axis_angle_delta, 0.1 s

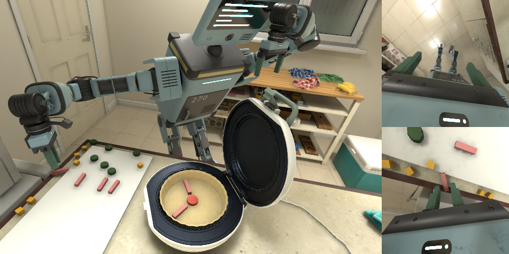R 220 -709 46, 20 8 -98, 96 -19 18, 26. L 352 100 311, 0 0 -100, 0 -100 0, 110. Base. Camera 896 -635 571, -69 48 -55, 53 84 7

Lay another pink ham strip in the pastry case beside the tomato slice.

right position: 0.2 0.1 -0.4; rotation: 0.50 0.83 -0.24 1.1
left position: 0.0 0.0 0.0
base: 0.0 0.0 0.0
